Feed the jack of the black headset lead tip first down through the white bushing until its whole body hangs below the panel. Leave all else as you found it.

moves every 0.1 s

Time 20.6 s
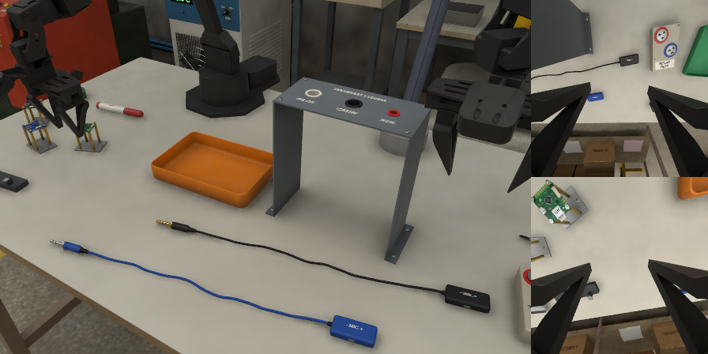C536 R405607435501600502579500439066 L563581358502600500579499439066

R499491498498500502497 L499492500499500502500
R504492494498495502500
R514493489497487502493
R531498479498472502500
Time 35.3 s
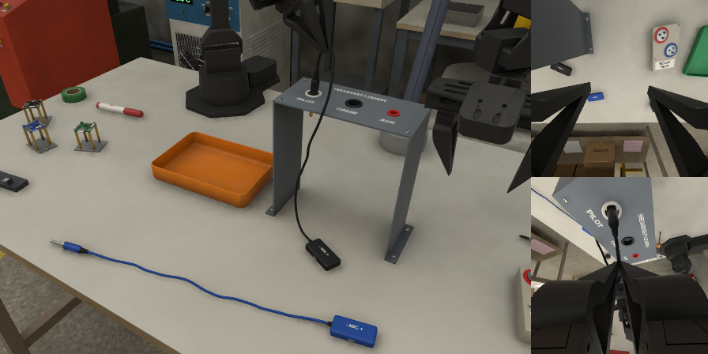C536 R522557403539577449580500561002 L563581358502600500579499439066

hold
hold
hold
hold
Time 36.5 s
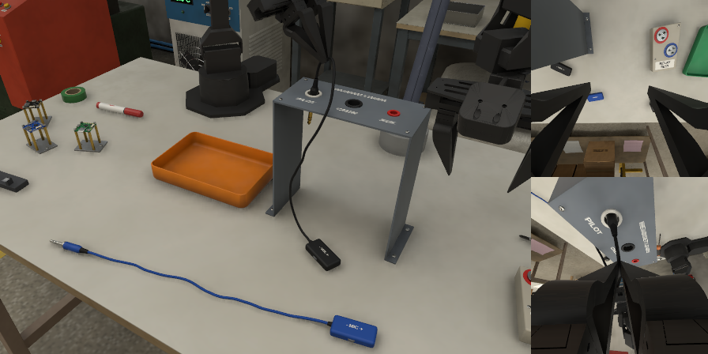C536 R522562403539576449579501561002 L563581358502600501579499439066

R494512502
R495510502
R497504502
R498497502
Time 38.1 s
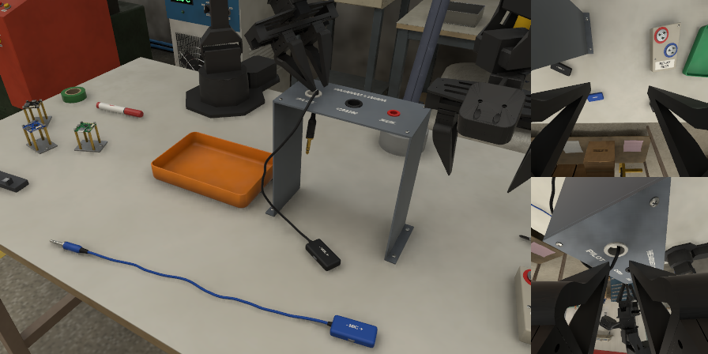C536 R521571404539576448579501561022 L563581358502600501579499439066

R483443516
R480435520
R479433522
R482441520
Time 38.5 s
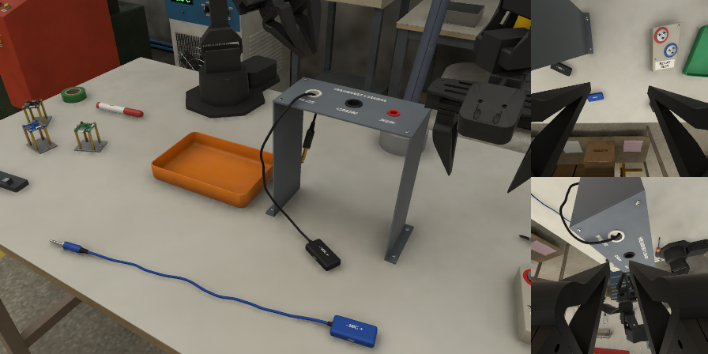C536 R516559410539576448579501561022 L563581358502600501579499439066

R486452516
R491464510
hold
hold
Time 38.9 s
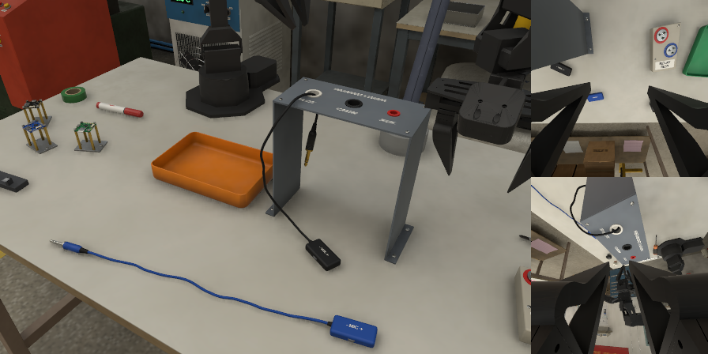C536 R513551413539576448579501561022 L563581358502600501579499439066

hold
hold
hold
hold
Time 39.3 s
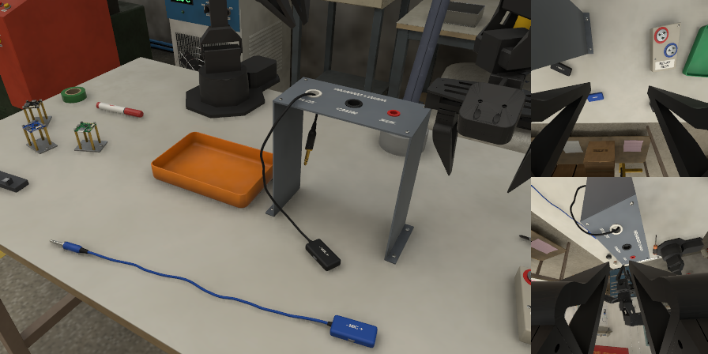C536 R513551413539576448579501561022 L563581358502600501579499439066

hold
hold
hold
hold
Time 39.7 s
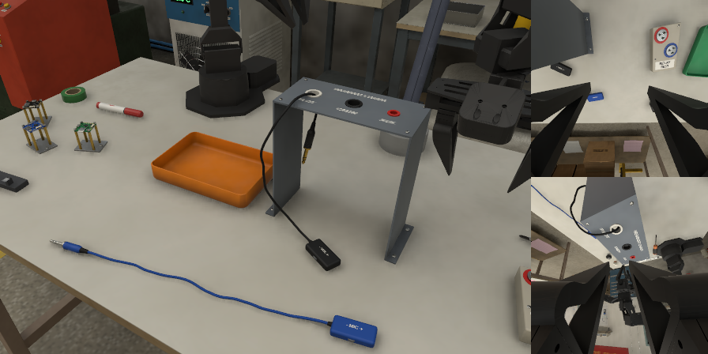C536 R513551413539576448579501561022 L563581358502600501579499439066

hold
hold
hold
hold
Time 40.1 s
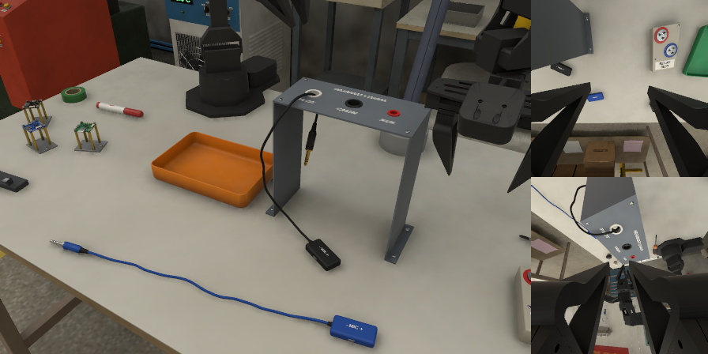C536 R513551413539576448579501561022 L563581358502600501579499439066

hold
hold
hold
hold
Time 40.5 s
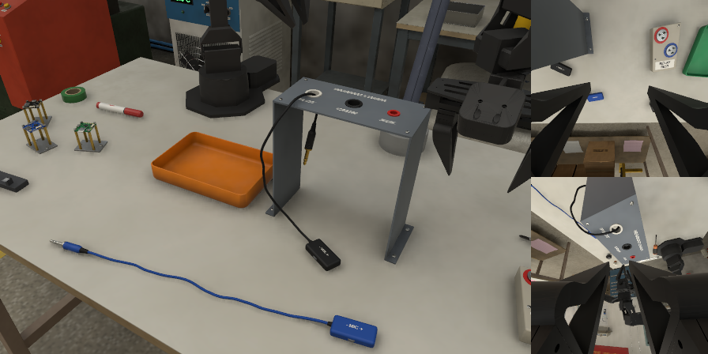C536 R513551413539576448579501561022 L563581358502600501579499439066

hold
hold
hold
hold
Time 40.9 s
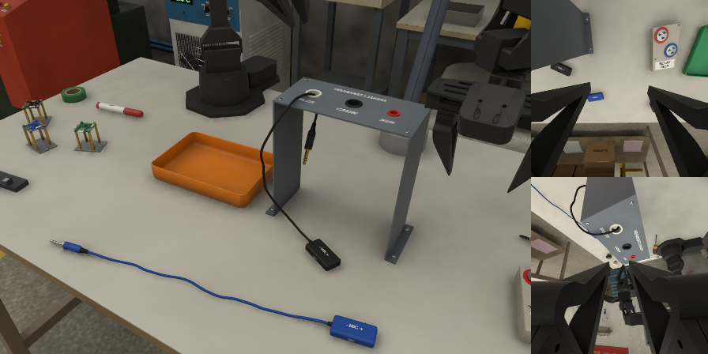C536 R513551413539576448579501561022 L563581358502600501579499439066

hold
hold
hold
hold
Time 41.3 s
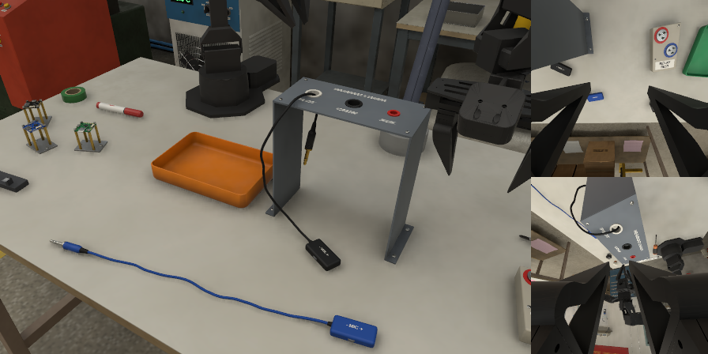C536 R513551413539576448579501561022 L563581358502600501579499439066

hold
hold
hold
hold
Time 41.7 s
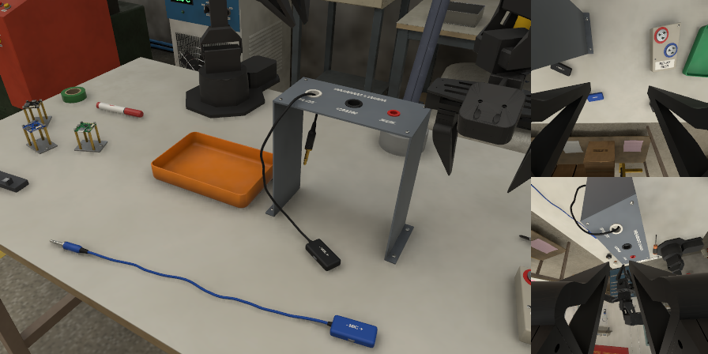C536 R513551413539576448579501561022 L563581358502600501579499439066

done
